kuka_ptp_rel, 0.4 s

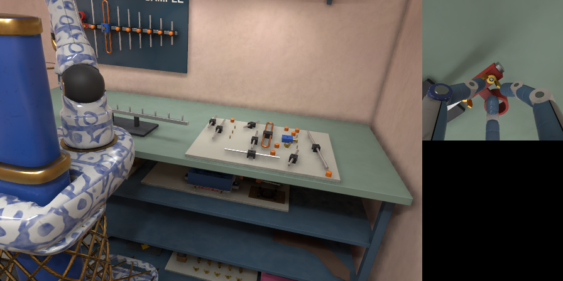R joints -47 40 -5 85 4 56 23, 441 363 104, -1 -1 -100, 95 30 -1, 21, tips 0 -20 146, 10 14 145, -15 9 146. Torso joints 533. Base. Camera -657 -537 500, 89 20 -41, 25 -97 6

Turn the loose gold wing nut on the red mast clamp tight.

PTP_REL {A1 0.01, A2 0.09, A3 0.02, A4 -0.09, A5 0.02, A6 0.00, A7 0.00}
GRIP(25.6)
SET_index({index_x 0.7, index_y -2.4, index_z -0.8})
